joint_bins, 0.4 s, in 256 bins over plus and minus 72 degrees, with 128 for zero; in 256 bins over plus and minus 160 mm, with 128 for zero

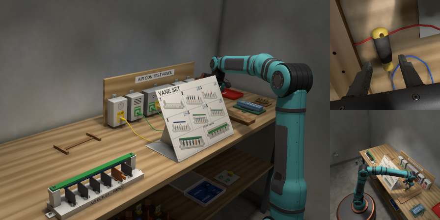R joints 25 9 94 5 80 -31, 679 -267 73, -1 9 -100, -9 99 9, 48. Base. Camera -306 1039 649, 67 -65 -36, -67 -74 6

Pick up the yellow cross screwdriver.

128 128 132 128 123 128 110 128 128 128
